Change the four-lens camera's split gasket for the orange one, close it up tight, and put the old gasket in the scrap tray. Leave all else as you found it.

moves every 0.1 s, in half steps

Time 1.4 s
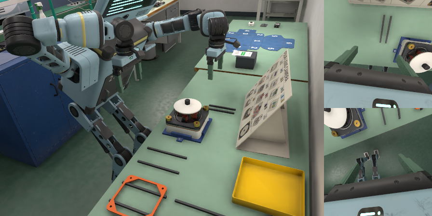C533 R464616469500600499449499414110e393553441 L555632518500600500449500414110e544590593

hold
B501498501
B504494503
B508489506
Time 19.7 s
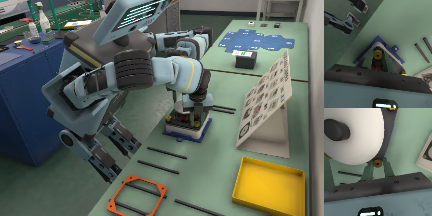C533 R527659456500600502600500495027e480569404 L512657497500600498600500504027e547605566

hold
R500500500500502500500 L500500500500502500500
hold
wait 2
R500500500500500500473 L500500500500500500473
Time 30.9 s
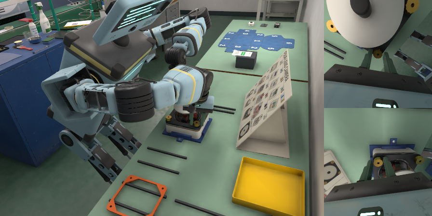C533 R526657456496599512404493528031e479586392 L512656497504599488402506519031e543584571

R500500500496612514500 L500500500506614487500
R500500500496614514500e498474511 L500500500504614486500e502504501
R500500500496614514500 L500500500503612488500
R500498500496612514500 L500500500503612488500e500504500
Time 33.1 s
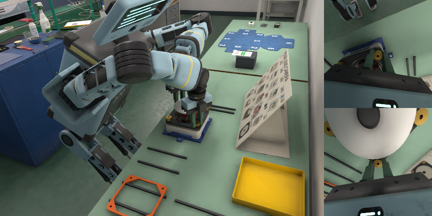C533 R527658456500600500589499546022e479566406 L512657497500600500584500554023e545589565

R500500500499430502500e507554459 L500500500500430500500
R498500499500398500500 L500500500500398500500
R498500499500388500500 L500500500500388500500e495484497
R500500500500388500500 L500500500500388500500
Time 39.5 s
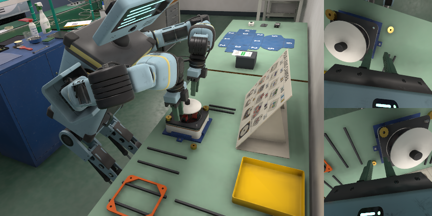C533 R508646456508600503547493588031e468571389 L531645496492600497546506588031e545594574

R447498559510584499500 L556500441490588501500
R455500550510578499500e509472530 L545500450490582501500
R468500534507564500500e516502513 L529500466490566501500
R482498520506546502500e516522498 L518500480493546500500
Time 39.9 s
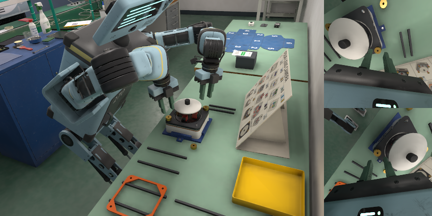C533 R498646467512599504587488549031e470566395 L540644486489599496587512547031e547599564

R493500507504526501500e510522492 L511500490496526499500
R497500501502510501500e506514494 L503502495498512499500
R499500502 L501500498
R501500503500502500500
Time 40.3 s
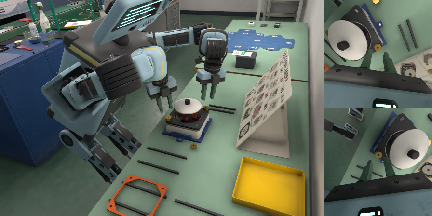C533 R497646468511599504592488538031e472569394 L542644484488599496593512535031e547599563

hold
hold
hold
R502514501500498500500 L497512501500496500500
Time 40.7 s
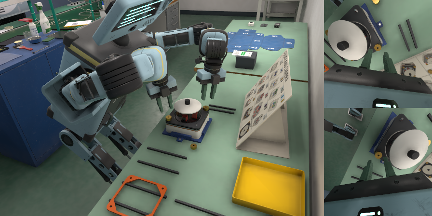C533 R497646468512599504592488537031e472569394 L542644484489599496593512536031e547599563

R503528502500496500500 L497528501500492500500
R505540503500496500500 L497540501500492500500
R508544503500496500500 L497542498500492500500
R505538503 L494538498
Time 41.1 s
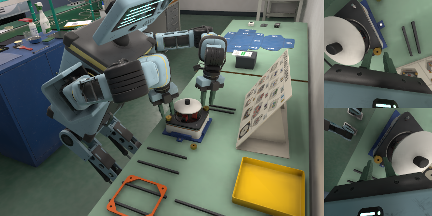C533 R498654469511599505591488540031e476573395 L541653484489599495590512541031e547604564

R503530502499500502496 L496530499501498498496
R502522501495500511500 L497522498506500487500
R502516501491500521500 L499516497508500477500
R501508498493500517500 L500508500507500483500
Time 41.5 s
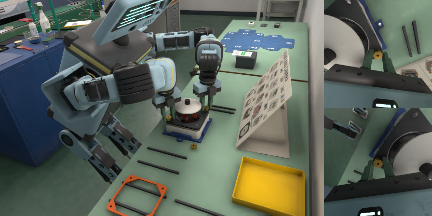C533 R499659469502600500592498540027e480577398 L540657484499600500591501542027e547604561

R500502500 L500502500502500494500e499488497
L500500500
hold
hold
hold
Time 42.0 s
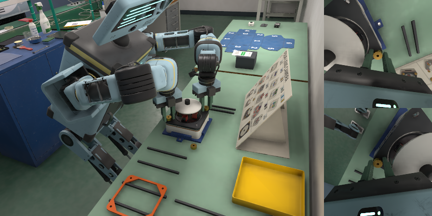C533 R499659469500600500592500540027e481577398 L541657484500600500591500542027e547603561

R500500500500500500473 L500500500500500500473
hold
hold
hold
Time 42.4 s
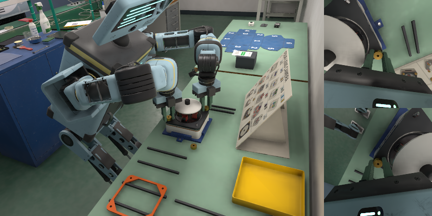C533 R499659469500600500592500540023e481577398 L540657484500600500591500542024e547603561

R500500500500474500500 L500500500500474500500
R500500500500426500500e501508496 L500500500500426500500
R500500500500394500500 L500500500502394501500
R500500500500384500500e504518493 L500500500502384501500e502492501
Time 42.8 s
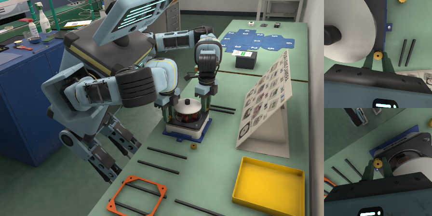C533 R499659469500600500555500583023e481579398 L540657484500600500553500585024e547603561

R500500500500384500500 L500500500500384500500
R500500500500384500500e503516495 L500500500500384500500
R502500501500382500500 L500500500500384500500
R502500501500382500500e502516494 L502500501500382500500e497490501
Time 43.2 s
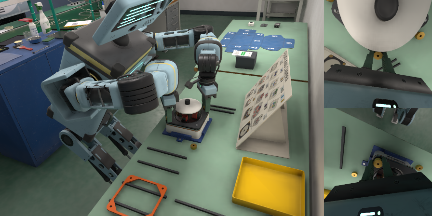C533 R499659469500600500470500595023e482583396 L540657484500600500469500595024e547602561

R500500500500384500500 L502500501500382500500
R500500500500384500500e502516494 L499500502500384500500
R499500502500382500500 L499500502502384501500
R499500502500384500500e502512497 L499500502502384501500e499492497
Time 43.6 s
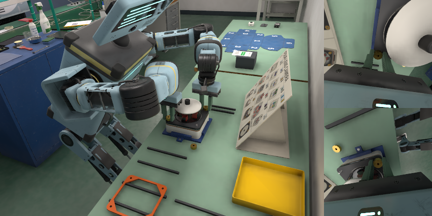C533 R499659469500600500408500538023e482587395 L540657484500600499407500536024e547600561

R499500502502384501500 L499500502502382501500
R499500502502384501500e501512496 L499500502502384501500e498488499
R499500502500384500500 L499500502502384501500
R499500502500382500500e502514497 L499500502502384501500
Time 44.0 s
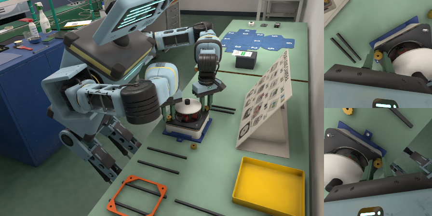C533 R499659469500600500411500453023e483590395 L541657484501600500413500452024e546598561

R499500502502382501500 L499500502502382501500
R499502502502384501500e501510498 L499500502500382500500e501490498
R499502502500384500500 L499500502500384500500
R499502502500382500500 L499500502500384500500e497488498
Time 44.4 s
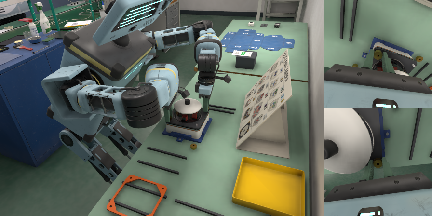C533 R499659469500600500480500402023e483592394 L541657484501600500481500402024e546596561

R499502502500382500500 L499500502500382500500
R499502502500384500500e501508498 L499500502500382500500e498488496
R499502502500384500500 L500500500500384500500
R500502500500382500500e499510497 L500500500500384500500e498488496
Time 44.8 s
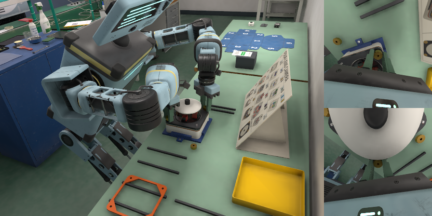C533 R499659469500600500563500422023e483595394 L541657484500600500564500423024e546594560

R500502500500408500510 L500500500500410500510
R500502500500458500504 L500500500500456500504
R500498500503510495500 L500498500497510505500
R500494500509558487500 L500496500490558515503e507552519
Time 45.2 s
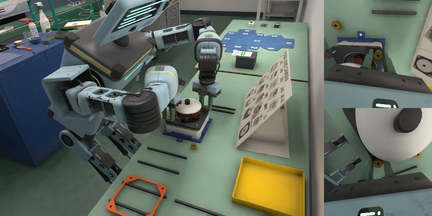C533 R499658469503600501576498435027e483596393 L540657484497600498577501436028e546593561

R500494500512588482503 L500494500488588518500e510572518
R500496500512604489500 L502498501488604511500
R500498500513612499500 L503498499487612501500
R498502499514616504500e498498499 L500502500486614496500
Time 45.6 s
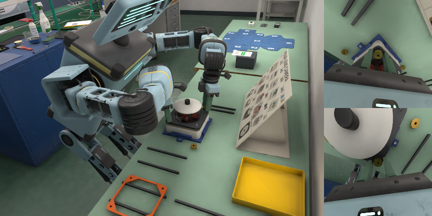C533 R499658469512599504507503400030e481595391 L541656484488599496509497400031e547604563

R500500500513616506500 L498500499486614496500e501508503
R500498500513616506500 L500500500487616494500
R500500500514614504500 L500498500487616494500
R501502498514616504500 L500500500486616496500e500508500
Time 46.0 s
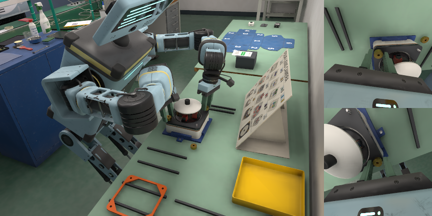C533 R498658469512599504428511431030e481595391 L541656484489599496429489430031e547607563

R500500500514614504500 L500500500486614496500
R500500500513612506500 L500502500486612496500e500494500
R500500500513612506500 L500502500487612494500
R500500500511612505500e502498501 L500498500487612494500
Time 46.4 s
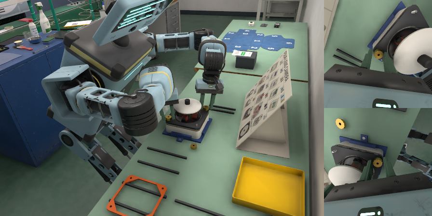C533 R499658469511599504401511510030e481595390 L541656484489599496401489508031e547607563

R500500500512614503500 L498500499488614497500
R500500500514614504500e498496499 L500500500486614496500e500506500
R500500500514614504500 L500500500486614496500
R500500500513616506500 L500500500487616494500
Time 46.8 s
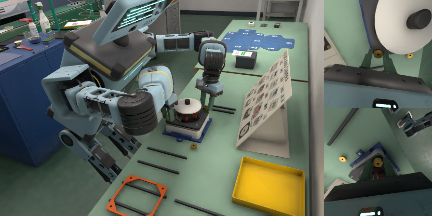C533 R499658469512599504443503582030e481595390 L540656484488599496442497581031e547609563

R500500500513616506500e502500501 L500500500487616494500e500506500
R500500500513616506500 L500500500486616496500
R500500500514616504500 L500500500486616496500
R500500500512616503500e500498500 L500500500486616496500e500504500
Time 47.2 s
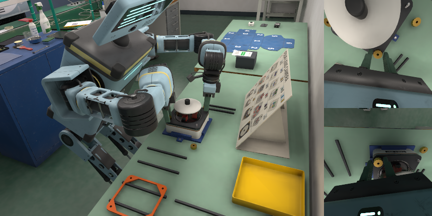C533 R499658469512599505527492596030e481596390 L540656484489599496525507597031e547611563

R500500500510614507497 L500500500487614494497
R500504500503614517500 L500504500495614485500
R500508500499606523500e517498521 L500508500501606477500e499488483
R500506500498566518500 L500506500502566482500
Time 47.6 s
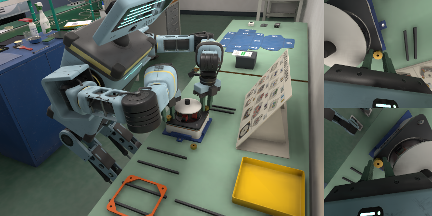C533 R499659469502600500588498548027e483595393 L540657484499600500587501549028e547610561

hold
R499500502499504502500 L500500500501504498500
R500500500500500500500
L500500500
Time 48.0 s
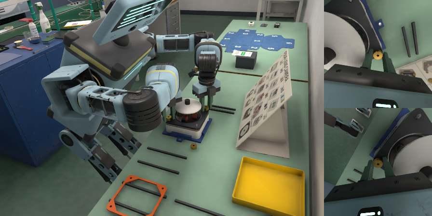C533 R499659469500600500590500544027e483595394 L541657484500600500589500545028e547609560

R500500500
hold
hold
R500500500500500500472 L500500500500500500472
hold
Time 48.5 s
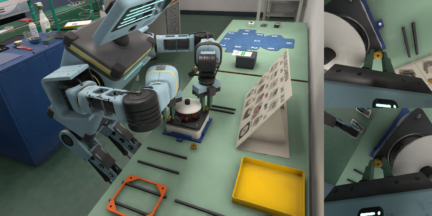C533 R499659469500600500590500544022e483595394 L540657484500600500589500545023e547609560

hold
hold
R500500500500474500500 L500500500500472500500
R500500500500428500500 L500500500500426500500
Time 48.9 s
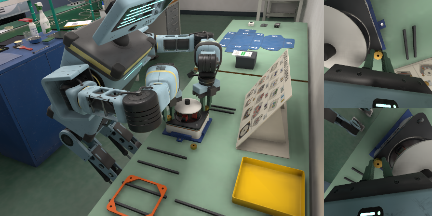C533 R499659469500600500582500557022e483595394 L540657484500600500581500559022e547609560

R500500500500394500500e501508498 L500500500500396500500
R500500500500384500500 L500500500500386500500e501496503
R500500500500384500500 L500500500500384500500
R500500500500384500500e502508501 L500500500500382500500
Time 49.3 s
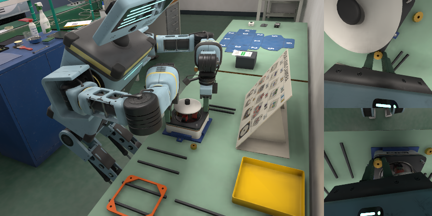C533 R499659469500600500510500599022e484598393 L540657484500600500508500600022e547609560

R499500502500384500500 L500500500500382500500
R499500502500384500500 L500500500500384500500e500496500
R499500502502382501500e499506497 L500500500500384500500
R499500502502382501500 L500500500500382500500
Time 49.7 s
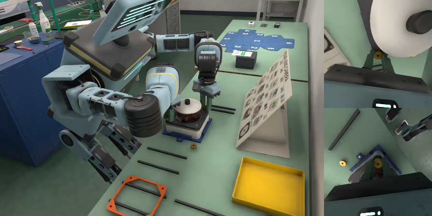C533 R499659469500600500430500571022e484599393 L540657484500600500428500570022e547609561

R499500502502382501500 L500500500500382500500
R499500502502384501500e499506497 L500500500500384500500
R499500502502384501500 L500500500502384501500
R499500502502382501500 L500500500502382501500e501496496
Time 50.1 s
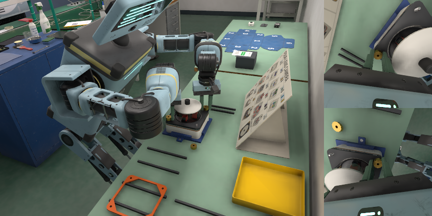C533 R499659469501600500400500491022e484601393 L540657484500600500401500489022e547610561

R499500502502382501500e499508497 L500500500500384500500
R499500502502384501500 L500500500500384500500
R499500502502384501500 L500500500500382500500
R499500502502384501500e500506500 L500500500500384500500
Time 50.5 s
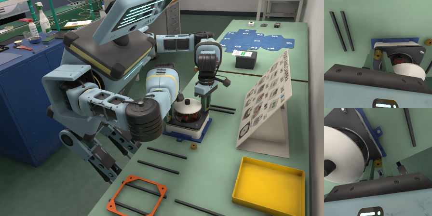C533 R499659469501600500443500418022e484603393 L540657484500600500445500416022e547609561

R499500502502382501500 L500500500502384501500e500496500
R499500502502382501500 L500500500502384501500
R499500502502384501500 L500500500500382500500
R499500502500384500500e502504501 L500500500500384500500e500498500
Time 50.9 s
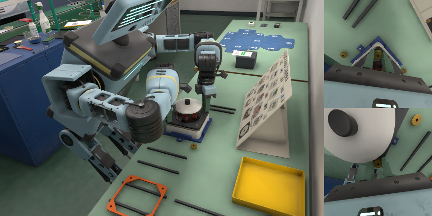C533 R499659469501600500527500404022e484604393 L540657484500600500530500404022e547609560

R499500502500384500500 L500500500500384500500
R499500502500384500500 L500500500500384500500
R499500502500408500510 L500500500500408500510e500496500
R499500502500456500505 L500500500500456500505
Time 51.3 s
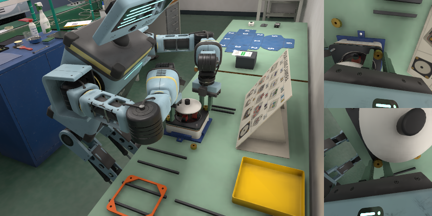C533 R499659469500600500585500447028e484605393 L540657484500600500586499448031e547609561

hold
hold
R501498498503522495504 L500498500497522505504
R501496498509562487500e484492480 L500494500492562516500
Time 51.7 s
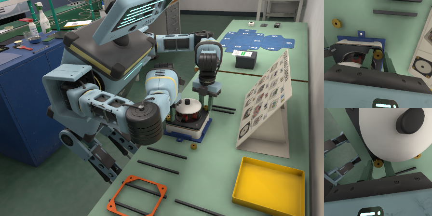C533 R499658469504600502578498437031e484605393 L540657484497600498579501439031e547609561

R498494499512592482500 L500494500488592518500
R498496499511606490500 L500496500486606510500
R500498500513612502500 L500500500487612501500
R502500501514614504500 L502500501486614496500e500502500
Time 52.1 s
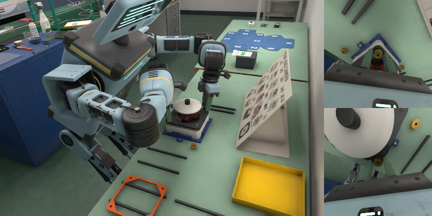C533 R499657469511599504509503400031e482605390 L540656484488599496511497401031e547612563

R500500500514616504500 L502500501487616494500
R500500500513616506500e500500500 L500500500487616494500
R500500500513616506500 L498500499486616496500
R500500500511614505500 L500500500486614496500
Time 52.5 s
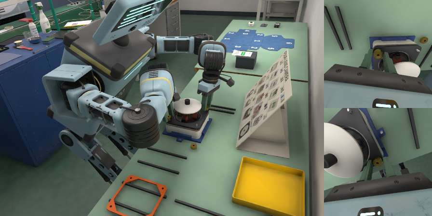C533 R499657469511599504429511430031e482606390 L540656484489599496431489429031e547613562

R500500500511614505500 L500500500486614496500e500502500
R500500500514616504500 L500500500486616496500
R500500500514616504500 L500500500487616494500
R500500500514616504500e500502500 L500500500487614494500e500502500
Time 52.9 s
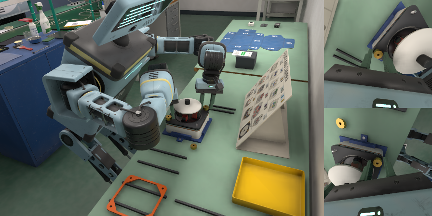C533 R499657469511599504401511510031e482608390 L540656484489599496401489508031e547614562

R500500500514614504500 L500500500486614496500
R500500500513614506500 L502500501486616496500
R500502500513614506500 L500500500487614494500e500500500
R500500500511616505500 L500500500487614494500
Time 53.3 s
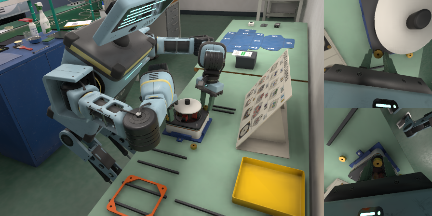C533 R499658469511599505444503583031e482609390 L540656484489599496442497581031e547615562

R500500500511616505500 L500500500486616496500
R500500500514616504500e498502499 L500500500486616496500
R500500500514616504500 L500500500486616496500
R500500500513616506500 L500500500486616496500e500498500
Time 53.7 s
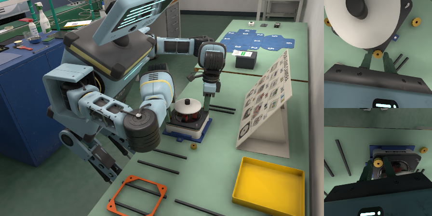C533 R499658469512599505527492596031e482610390 L540656484488599496525507597031e547616562

R500502500509614508496 L500502500488614492496
R500504500502614518500 L500504500498614482500
R500506500496600524500 L498508499504600476500
R500504500497558515500 L500504500503558485500
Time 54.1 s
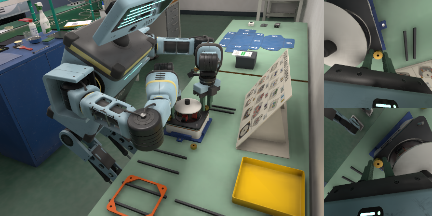C533 R499658469501600500587499550027e484611393 L540657484499600500586500552027e547615560

R500502500 L500502500
hold
L500500500
hold
hold
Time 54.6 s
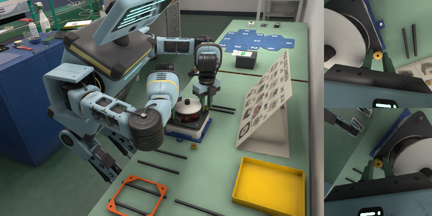C533 R499659469500600500588500548027e484612393 L540657484500600500587500550027e547615560

R500500500500500500473 L500500500500500500473
hold
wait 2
R500500500500498500500
R500500500500464500500e500494500 L500500500500466500500e501494503
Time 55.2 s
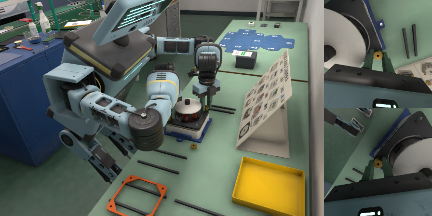C533 R499659469501600500588499548023e484612393 L540657484500600500587500550024e547615560

R500500500500418500500 L500500500500418500500
R500500500500392500500 L500500500500390500500
R500500500500384500500 L500500500501384498500
R502500501500384500500e502498501 L500500500501384498500e500500500
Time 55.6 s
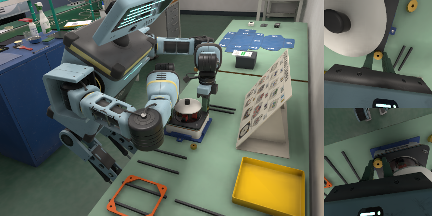C533 R499659469500600500533500594023e484612393 L540657484500600500532500595024e547615560

R501500503500384500500 L500500500500384500500
R501500503500384500500 L500500500500384500500
R501500503500382500500 L500500500500382500500e499500497
R501500503500382500500 L500500500500382500500
